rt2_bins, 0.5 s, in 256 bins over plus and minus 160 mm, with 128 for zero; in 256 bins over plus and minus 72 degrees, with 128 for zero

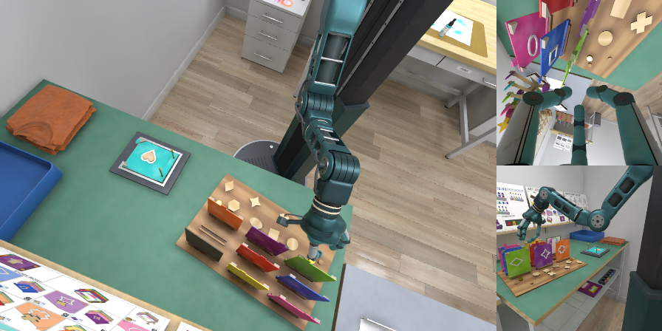R 216 539 223, -28 36 -89, -80 -60 0, 28, tips 0 -22 153, 19 11 153, -19 11 152. Base. Camera 527 558 863, -25 -39 -89, -95 26 15

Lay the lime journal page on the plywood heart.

0 133 158 110 128 129 138 207 128 128 128 128 128 128 128 128 128 128 128 128
